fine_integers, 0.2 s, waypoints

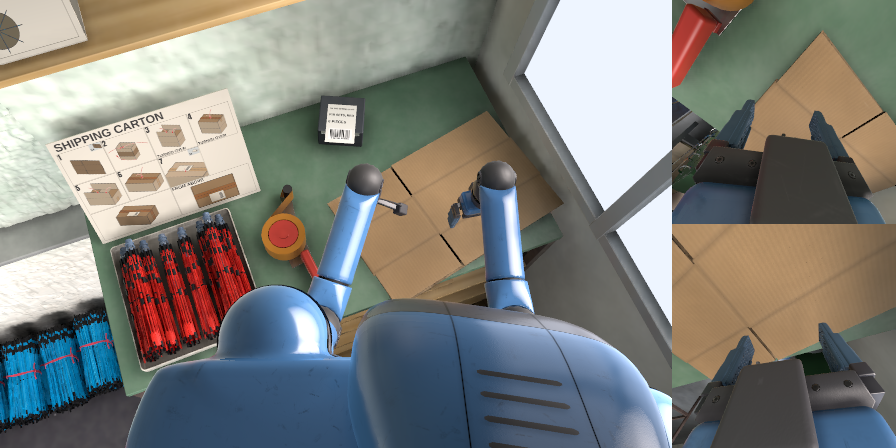R 590 -60 87, 2 1 -100, 46 -89 0, 94. L 505 200 86, 0 1 -100, 98 -18 0, 80. Base. Camera -25 109 1416, 35 10 -93, 28 -96 0
58959,-5980,8719,-30425,-7460,-341,9400,50503,20013,8560,-24113,-20062,-100,8000,0,0,0

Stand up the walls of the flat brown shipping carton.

59907,-6340,7982,-30056,-8776,-467,9400,50249,18074,7826,-21537,-22903,-32,8000,15,-4,-1
